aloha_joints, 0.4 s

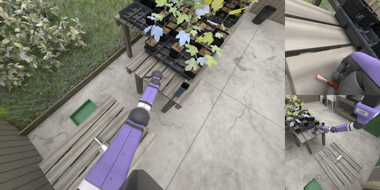R joints -17 46 32 -8 -44 -8, 659 250 -2, -2 -7 -100, 85 52 -5, 5, tips 18 30 104, 18 65 104, 6 37 87, -9 31 78, -19 32 70. Torso joints 221. Base. Camera 243 36 759, 28 24 -93, 65 -76 0
[-0.304, 0.798, 0.567, -0.142, -0.770, -0.133, 0.06, 0.018, 0.030, 0.104, 0.018, 0.065, 0.104, 0.006, 0.037, 0.087, -0.009, 0.031, 0.078, -0.019, 0.032, 0.070, 0.221, 0.000, 0.000, 0.000]

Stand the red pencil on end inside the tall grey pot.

[-0.304, 0.796, 0.568, -0.141, -0.772, -0.134, 0.00, 0.018, 0.035, 0.104, 0.019, 0.060, 0.104, 0.005, 0.036, 0.087, -0.009, 0.031, 0.077, -0.018, 0.032, 0.071, 0.221, 0.000, 0.000, 0.000]
